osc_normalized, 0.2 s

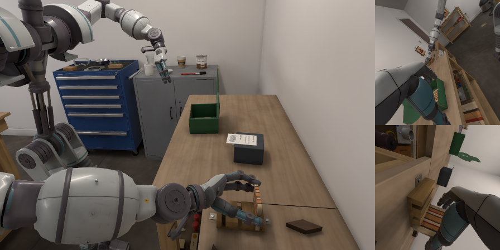R 814 -342 72, 95 -2 -30, 2 100 0, 105, tips 21 -5 153, 30 121 154, 5 121 154. L 412 395 214, 30 -9 -95, -21 96 -16, 119, tips 21 14 152, 30 -130 153, 6 -130 154. Base. Camera 730 -835 559, -16 88 -45, 99 15 -6

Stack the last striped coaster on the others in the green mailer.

[0.008, 0.000, -0.003, 0.000, 0.000, 0.000, -0.77, 0.000, 0.000, 0.000, 0.000, 0.000, 0.000, 0.000, 0.000, 0.000, 0.000, 0.000, 0.000, 0.000, 0.000, 0.000, -1.00, 0.000, 0.000, 0.000, 0.000, 0.000, 0.000, 0.000, 0.000, 0.000, 0.000, 0.000, 0.000]
